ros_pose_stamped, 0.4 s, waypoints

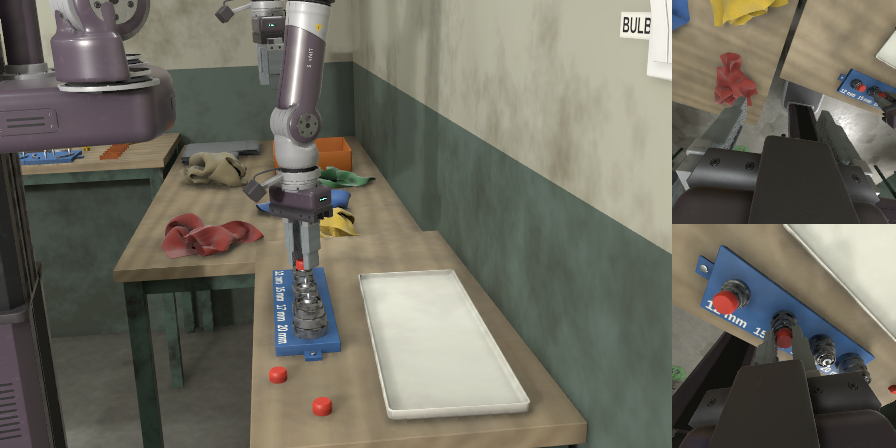R 332 -96 74, 0 0 -100, 58 -81 0, 23. L 362 250 332, 0 0 -100, 0 -100 0, 94. Base. Camera 82 -1241 473, 25 93 -28, 96 -27 -4
right_pose: {position: {x: 0.3317, y: -0.0961, z: 0.0740}, orientation: {x: 0.953, y: 0.304, z: 0.001, w: 0.002}}
right_gripper: {position: 0.0226}
left_pose: {position: {x: 0.3616, y: 0.2499, z: 0.3316}, orientation: {x: -1.000, y: 0.000, z: -0.002, w: 0.002}}
left_gripper: {position: 0.0940}
base: {forward: 0.0000, left: 0.0000, turn_left: 0.000}

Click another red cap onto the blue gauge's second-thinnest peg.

right_pose: {position: {x: 0.3318, y: -0.0962, z: 0.0763}, orientation: {x: 0.953, y: 0.304, z: 0.001, w: 0.001}}
right_gripper: {position: 0.0326}
left_pose: {position: {x: 0.3610, y: 0.2498, z: 0.3316}, orientation: {x: -1.000, y: 0.000, z: -0.002, w: 0.002}}
